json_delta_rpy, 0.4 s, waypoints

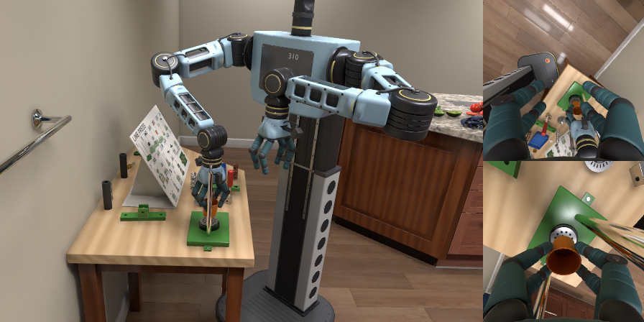R 351 -58 865, -1 0 -100, -98 19 1, 29, tips 19 -22 130, 19 23 130, -19 23 130, -19 -23 130. L 321 145 1061, 0 0 -100, 98 -18 0, 54, tips 18 35 131, 19 -35 131, -19 -36 131, -19 35 131. Base. Camera 1063 711 1455, -68 -62 -39, -69 72 6

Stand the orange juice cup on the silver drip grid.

{"right": {"position": {"x": 0.3, "y": -0.8, "z": -13.2}, "rotation": {"roll": 0.0, "pitch": -0.6, "yaw": 0.0}, "grip": 0.13, "thumb": {"thumb_x": -0.3, "thumb_y": 6.2, "thumb_z": -1.7}, "index": {"index_x": 0.0, "index_y": -11.2, "index_z": -3.4}, "middle": {"middle_x": 0.0, "middle_y": -11.1, "middle_z": -3.3}, "ring": {"ring_x": 0.0, "ring_y": 10.9, "ring_z": -3.3}}, "left": {"position": {"x": 0.0, "y": 0.1, "z": -0.1}, "index": {"index_x": 0.0, "index_y": 0.0, "index_z": 0.1}, "middle": {"middle_x": 0.0, "middle_y": 0.6, "middle_z": 0.2}, "ring": {"ring_x": 0.0, "ring_y": -0.1, "ring_z": -0.2}}}
